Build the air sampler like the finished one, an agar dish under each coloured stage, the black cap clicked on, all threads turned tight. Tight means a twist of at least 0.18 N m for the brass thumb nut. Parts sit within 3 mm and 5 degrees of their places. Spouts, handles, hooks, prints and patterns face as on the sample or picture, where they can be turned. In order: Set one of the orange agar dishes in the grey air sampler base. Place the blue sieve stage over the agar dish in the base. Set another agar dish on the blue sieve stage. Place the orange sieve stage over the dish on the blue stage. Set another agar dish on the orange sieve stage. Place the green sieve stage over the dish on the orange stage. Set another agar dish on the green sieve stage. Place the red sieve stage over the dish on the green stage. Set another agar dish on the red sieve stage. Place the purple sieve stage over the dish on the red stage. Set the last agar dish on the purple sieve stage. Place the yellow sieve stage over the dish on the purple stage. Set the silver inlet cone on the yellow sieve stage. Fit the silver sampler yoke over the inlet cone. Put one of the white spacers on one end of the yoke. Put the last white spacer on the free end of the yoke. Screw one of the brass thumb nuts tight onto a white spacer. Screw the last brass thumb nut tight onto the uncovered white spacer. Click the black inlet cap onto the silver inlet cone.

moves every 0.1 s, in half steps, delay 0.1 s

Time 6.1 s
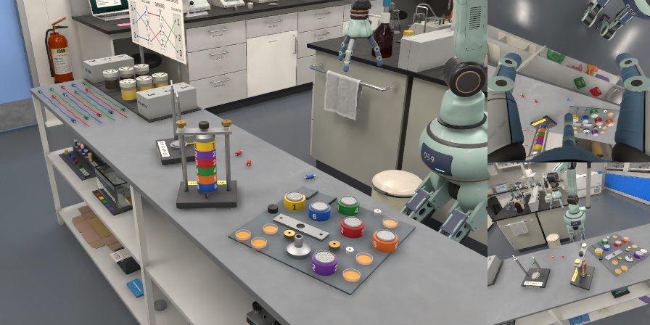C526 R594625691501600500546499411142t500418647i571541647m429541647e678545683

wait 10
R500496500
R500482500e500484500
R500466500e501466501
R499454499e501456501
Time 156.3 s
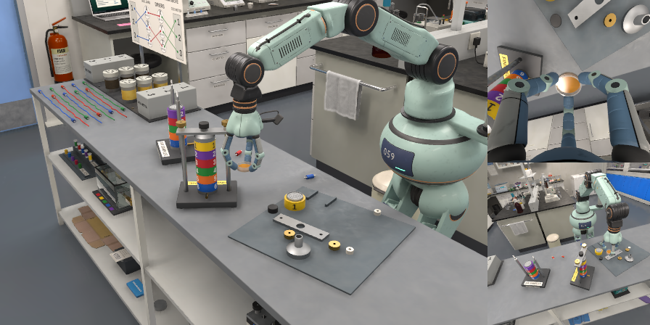C526 R497650561499600500474500403036t500474647i522512646m477513646e571565604

R479422570
R475428575
R470436579
R467448586
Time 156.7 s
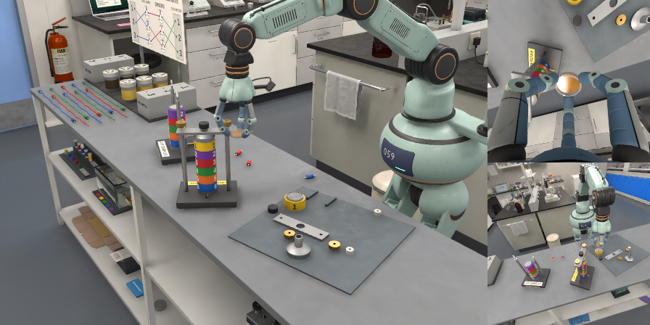C526 R492633577499600500474499404036t500474647i522512646m477513646e571558613

R464462592501500499500
R460476596i488495496
R457486599
R457492599501498501500
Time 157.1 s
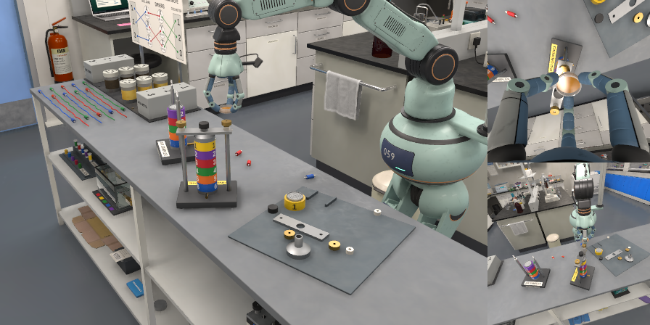C526 R485626595500600500474500403036t500474647i522512646m477513646e568559620

R458498598
R457498596
R457500596500498500500
R460502591
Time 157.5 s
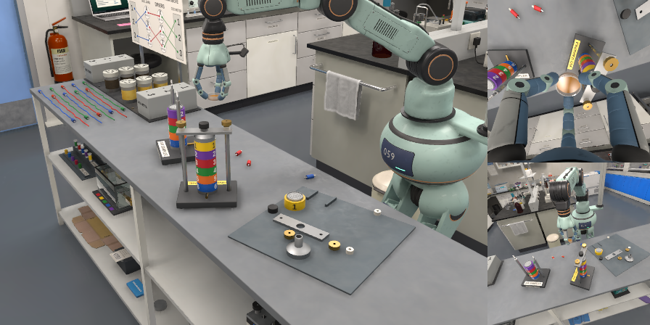C526 R474624619500600500475500403036t500474647i522513647m476513646e559568632

R465502579501500501500
R474500560502500504500
R483500542500500506500
R492500520
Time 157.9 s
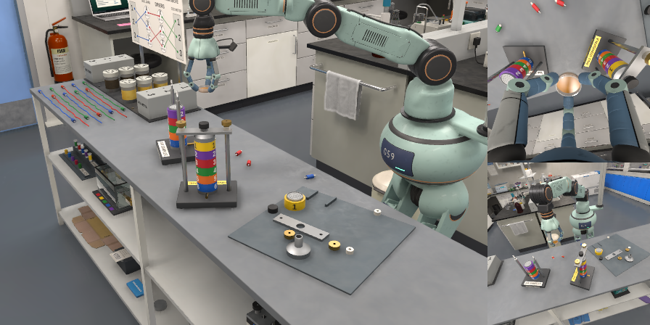C526 R467625635498600499476499403036t500474647i522513647m476513646e554577639

R497500506501500501500
R499500499
hold
hold
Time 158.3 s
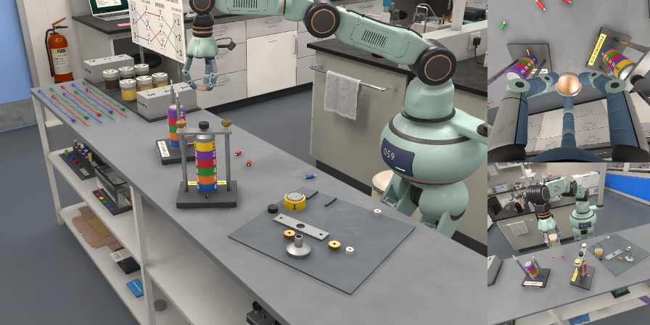C526 R467625637497600500476499403036t500474647i522513647m476513646e554577639

B501497500
B501492500
B502486500
B503480500
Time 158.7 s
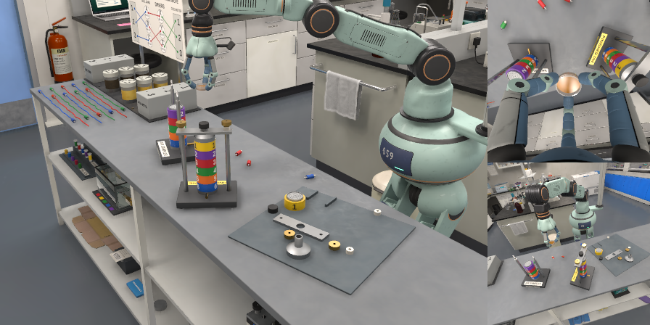C526 R465624639497600500476499403036t500474647i522513647m476513646e552577642

B504475500
B504472500
B505469500
B506466500
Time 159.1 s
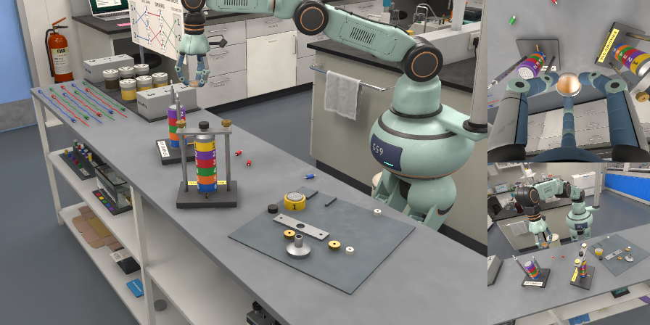C526 R458625649497600500476499403036t500474647i522513647m476513646e545577652

B506465500
B505465500
B505465500
B505467499
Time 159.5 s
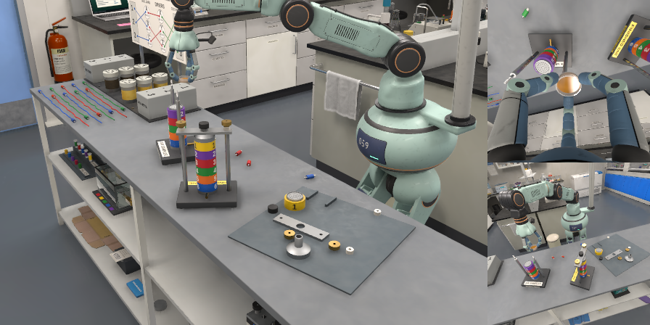C526 R449625662497600500476499403036t500474647i522513647m476513646e536577664

B505469499
B505473500
B504476500
B503481500
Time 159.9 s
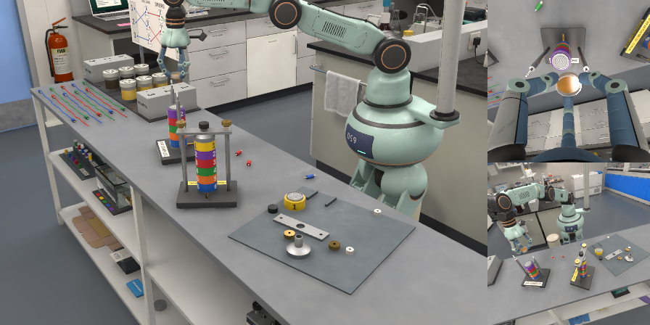C526 R441625672497600500476499403036t500474647i522513647m476513646e529577674

B502487500
B501493500
hold
hold
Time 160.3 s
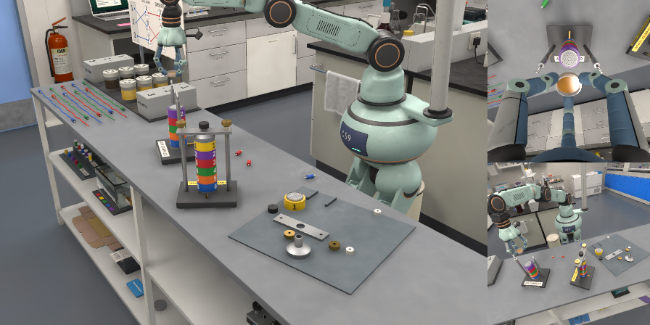C526 R439625675497600500476499403036t500474647i522513647m476513646e526577678

hold
hold
Ri489494495m511495496
hold
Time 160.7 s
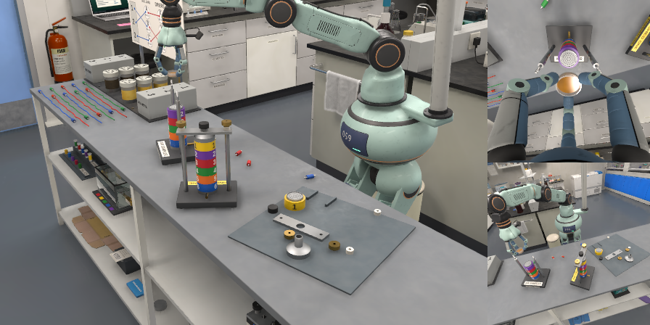C526 R439625675497600500476499403036t500474647i522513647m476513646e527577677

hold
R500512500
R500530500500500497500
R500550500500500494500
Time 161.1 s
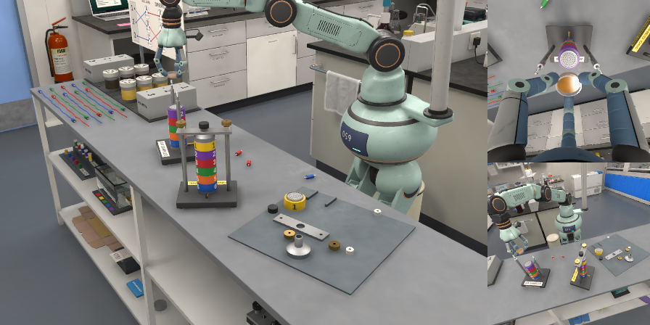C526 R439626675497600500476499403036t500475647i522513647m477514646e527576677

R497564500
R497568500500500497500
R500566500
R500552500
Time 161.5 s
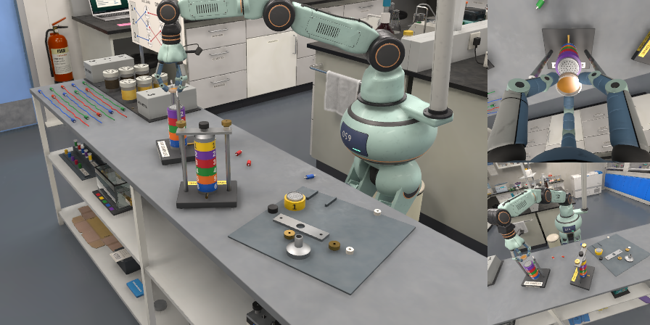C526 R439642675500600500476500403036t500475647i522513647m477514646e525580677

R501536501
R501518501
R500506500
hold
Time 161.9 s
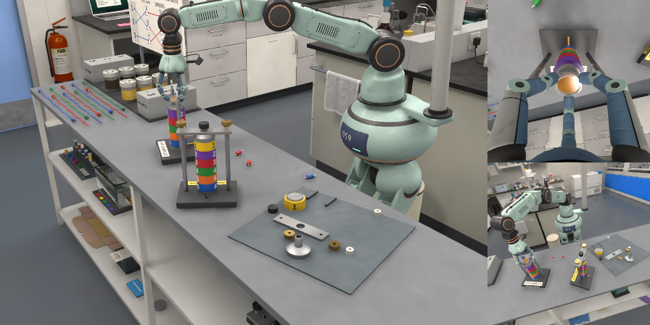C526 R439647675500600500475500403036t500475647i522513647m477514646e525580677

hold
R499512501
R499524501
R499524501
R500516500
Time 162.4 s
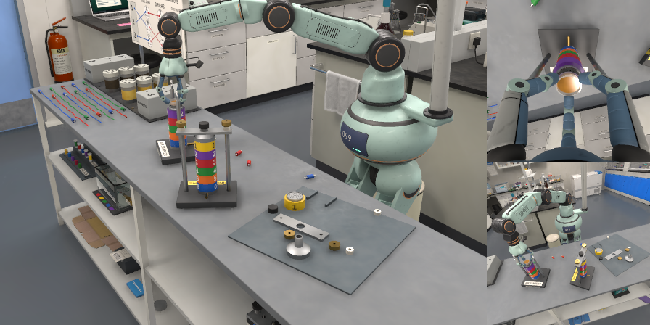C526 R439651675500600500475500403036t500475647i522513647m477514646e525581677

R500512500
R500508500
R500504500
hold
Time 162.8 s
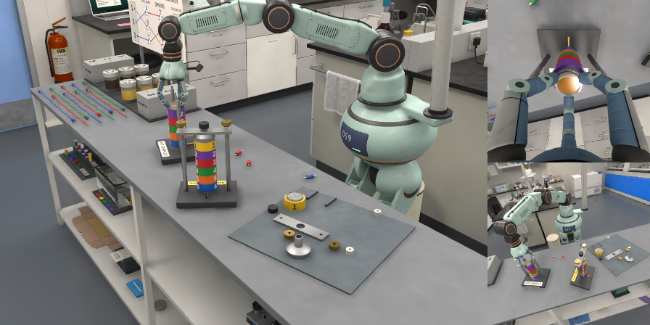C526 R439653675500600500475500403037t500474646i522513647m476514646e525581677

hold
Rt500504498i494497498m505497498
Rt500501500i499500500m501500500
Rt500498500i502501500m498501500
Rt500496500i504502500m497502500
Rt500494500i505503500m496502500
hold
Rm499501500
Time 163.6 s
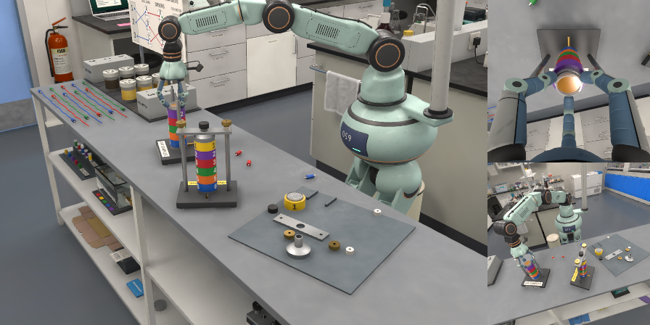C526 R439653675500600500475500403046t500469647i526515647m473516647e525581677

hold
R500498500t500498500i502501500m499501500
R500494500
R500488500
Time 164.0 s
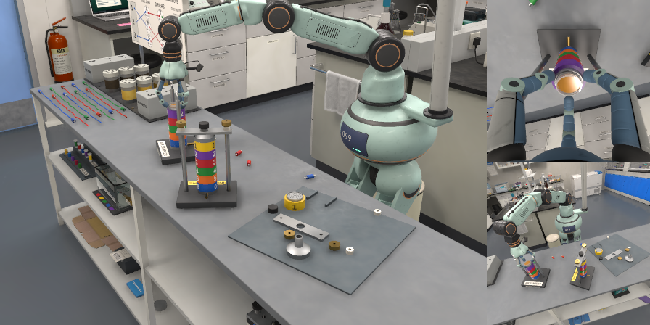C526 R439652675500600500475500403051t500466647i529517647m471517647e525581677

R503482500m499500500
R510480498501504501500
R523482496501510501500
R538480491500518500500
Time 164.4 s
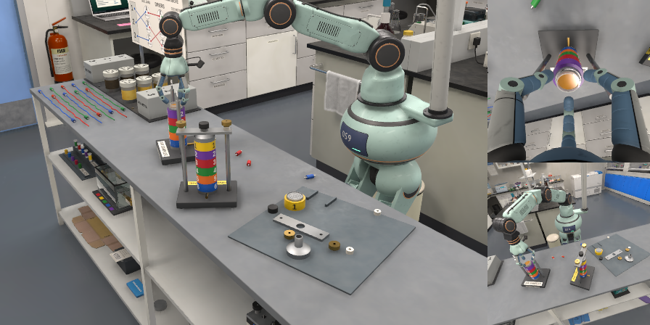C526 R441648675500600501472500404052t500466647i529517647m471517647e528575677

R556478487499526499500
R571480482500532500500
R583480476500536500500
R589488463499536499500t500490500i509505500m491505500
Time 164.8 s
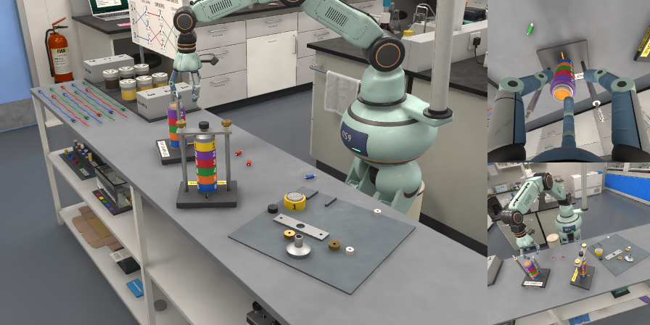C526 R456644671499600500451500413052t500466647i529517647m471517647e539556675

R591500448499532499500
R587514436500524497500
R576526426500516497500
R568536418499512499500
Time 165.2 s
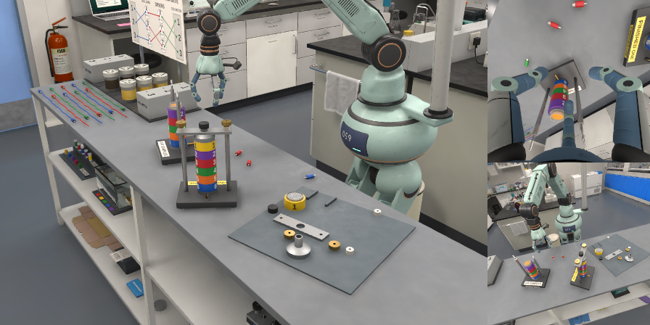C526 R474647658500600500435500424071t500456647i538522647m462522647e551544669

R562540416500508500500
R560538417500506500500
R565536415499508499500
R565534415499510499500
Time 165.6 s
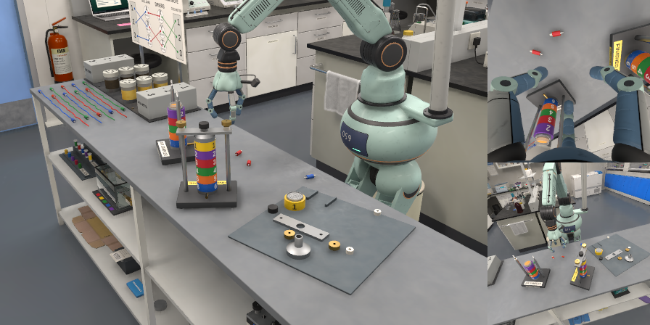C526 R488655639499600501430500429072t500456647i538522647m462522647e556542661

R565536415499510499500
R562536416499510499500
R562538416499512499500
R563538417499514499500
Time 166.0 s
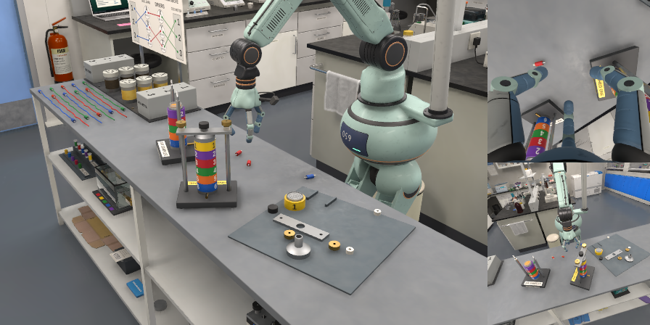C526 R502663621500600501424500435072t500456647i538522647m462522647e559542651

R563538417499514499500
R563540417497516500500
R563542417497516500500
R560540417499516499500
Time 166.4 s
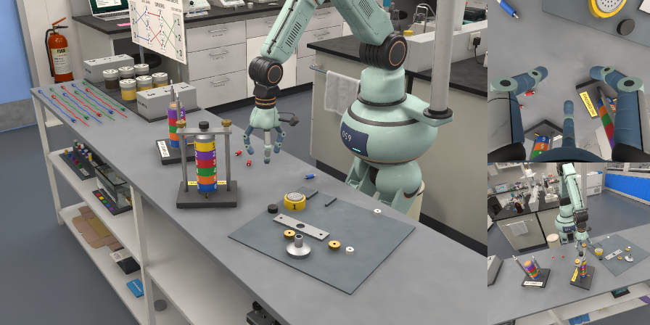C526 R514671605500600500418500443072t500456647i538522647m462522647e561545643

R560542417500516500500
R559542421500516500500
R555540429499516499500
R543534445497512500500
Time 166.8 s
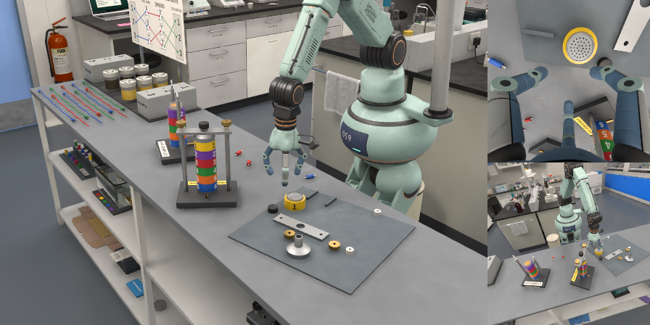C526 R529681585500600501411500455072t500456647i538522647m462522647e565553629

R531526461497508500500
R518516478499504499500
R507506490499502499500
hold
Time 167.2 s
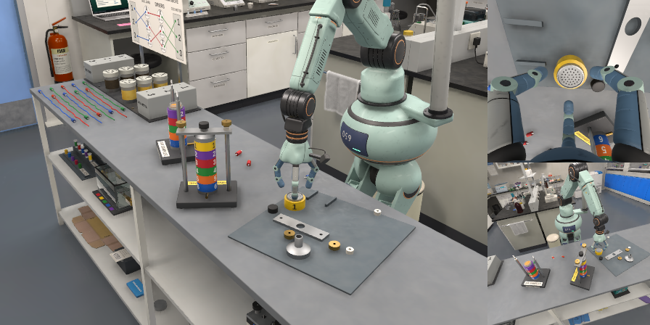C526 R533685580500600500409500459072t500456647i538522647m462522647e566556624

hold
hold
R500508500
R500516497
R500526497
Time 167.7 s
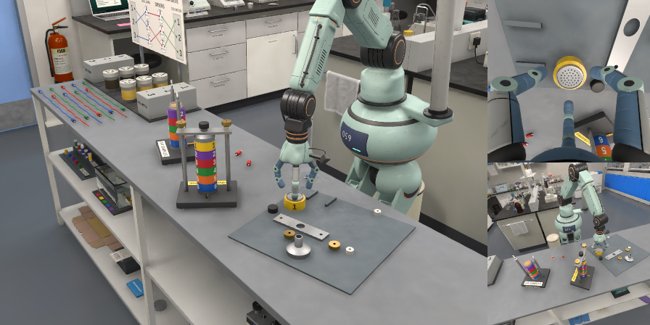C526 R533686579500600500409500459072t500456647i538522647m462522647e565557624

R500534500
R500534500
R500526500t500505500i495497500m504498500
R500516500
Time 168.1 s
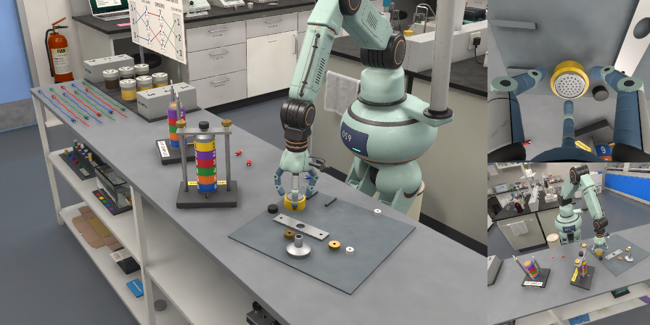C526 R533693579500600500409500459072t500456647i538522647m462522647e563561621

R500508500t500505500m504498500
R500504500t500505500i495497500m505497500
Rt500506500i495497500
Rt500506500i498499500m505497500
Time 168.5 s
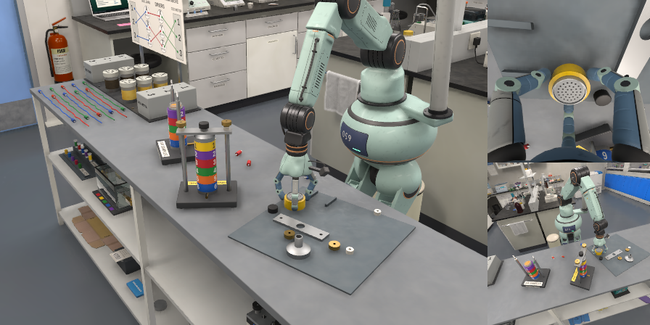C526 R533694579500600500409500459059t500463647i533519647m467519647e563562621

Rt500501499i498499499m501499499
Rt500505498i492496497m507496498
Rt500509497i486492496m512493496
Rt500512497i484491495m515492496
hold
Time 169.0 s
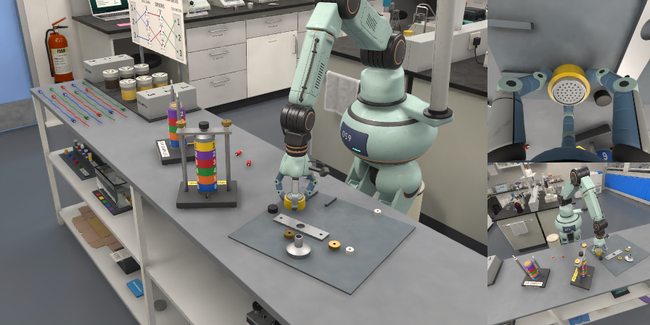C526 R533694579500600500409500459055t500465646i531518646m469517646e563562621

R499498501
R493490507m515493495
R487480518500496500500
R476472532500492500500
R465464547500490500500
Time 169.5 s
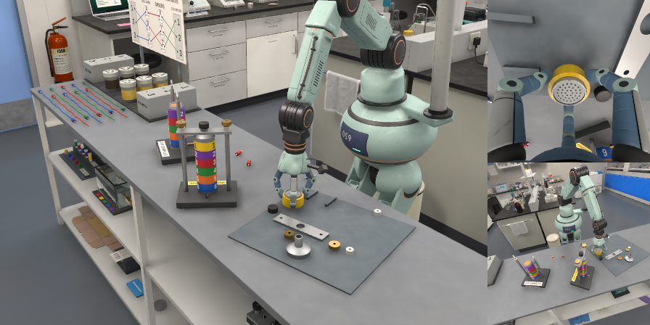C526 R531692582500600500410500457055t500465646i531518646m469518646e562559624

R454454561500488500500
R446450570501484501500
R442450574501482501500
R442450577501482499500
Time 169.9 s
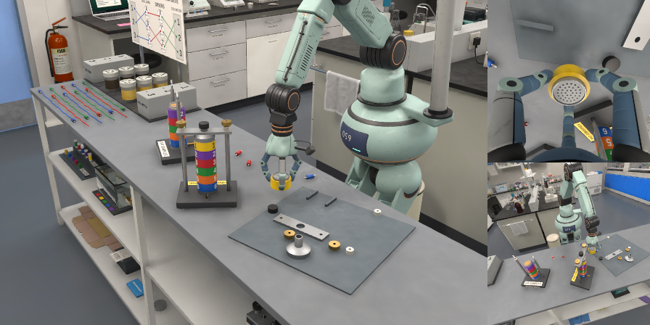C526 R521682595500600500415499447055t500465646i531518646m469518646e560551635

R443452576501484499500
R443454576501484501500
R442456577501484501500
R442456577501484501500
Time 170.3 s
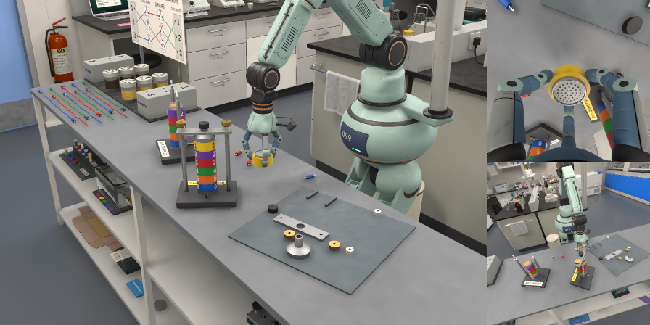C526 R508672612500600500422500437055t500465646i531518646m469518646e558545647

R444458579501486501500
R442456580501488501500
R444458579501488499500
R442458580501488499500
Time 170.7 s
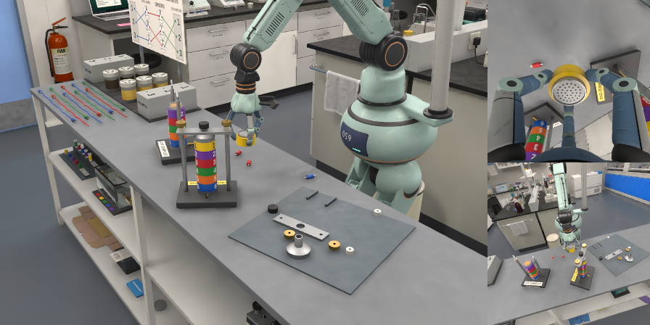C526 R496662630500600499430500429055t500465646i531518646m469518646e556543657

R442460580501488501500
R442460580501488501500
R444458581501488501500
R445458580501488501500
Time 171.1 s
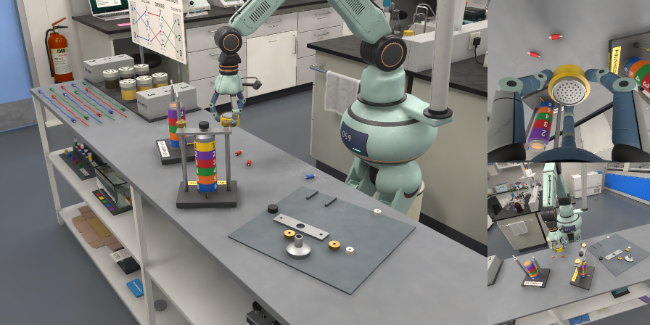C526 R484654645500600499436500423055t500465646i531518646m469518646e554543663

R444460579501488501500
R439462577503488500500
R429468571501482499500
R417476560500476500500
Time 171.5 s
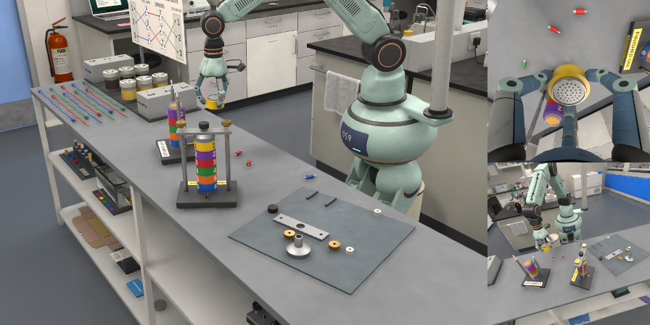C526 R470644665500600500445500417055t500465646i531518646m469518646e547547673

R408488546501472501500
R402496532501470501500
R407502521501470501500
R423506513500474503500
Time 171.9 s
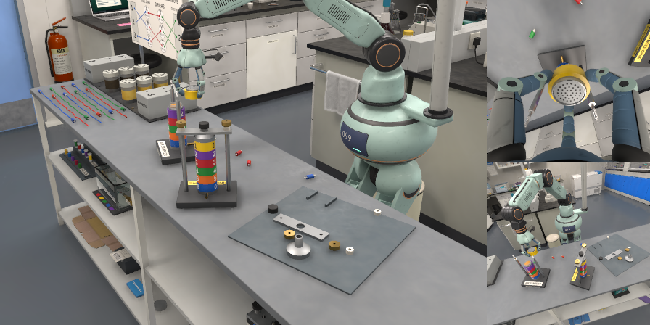C526 R450642674501600500464500407055t500465646i531518646m469518646e533565676

R442508509500480503500
R463506504500488503500
R480502501
hold
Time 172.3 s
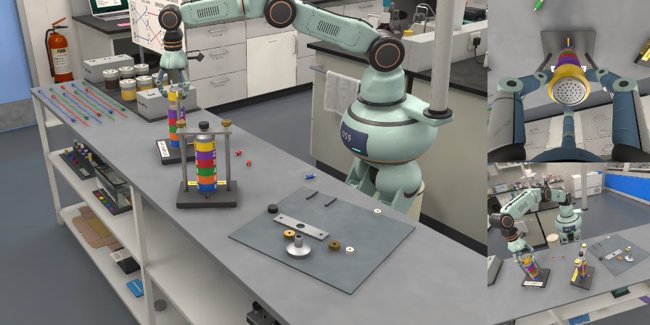C526 R439644676500600500477500403055t500465646i531518646m469518646e525580677

R500500500500500500500
hold
hold
R500512500
